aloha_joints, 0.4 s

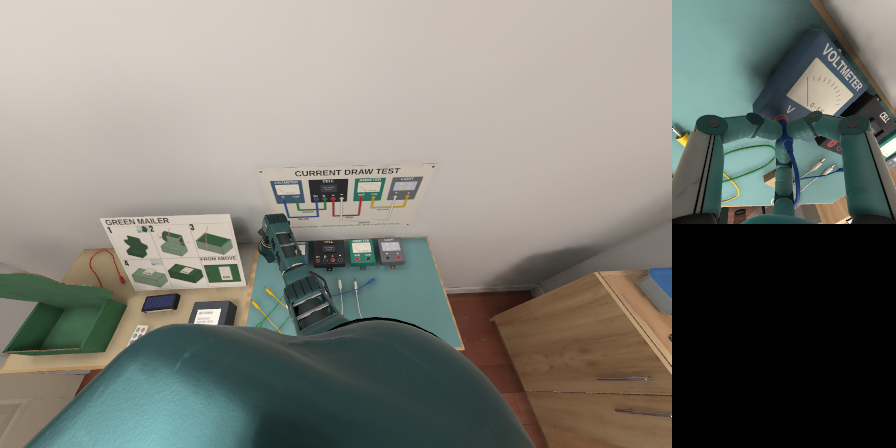R joints -58 33 57 22 -83 105, 333 403 51, 20 -21 -96, 64 -72 29, 7, tips 0 -11 135, 11 6 136, -10 6 135. Torso joints 763. Base. Head 31 54. Camera 90 37 848, 50 30 -81, 52 -85 0
[-1.008, 0.570, 0.995, 0.391, -1.452, 1.824, 0.05, 0.000, -0.011, 0.135, 0.011, 0.006, 0.136, -0.010, 0.006, 0.135, 0.763, 0.000, 0.000, 0.000, 0.549, 0.949]

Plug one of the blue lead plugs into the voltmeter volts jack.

[-1.004, 0.594, 0.881, 0.392, -1.376, 1.790, 0.03, 0.000, 0.006, 0.122, -0.012, -0.007, 0.114, 0.012, -0.007, 0.114, 0.762, 0.000, 0.000, 0.000, 0.548, 0.949]
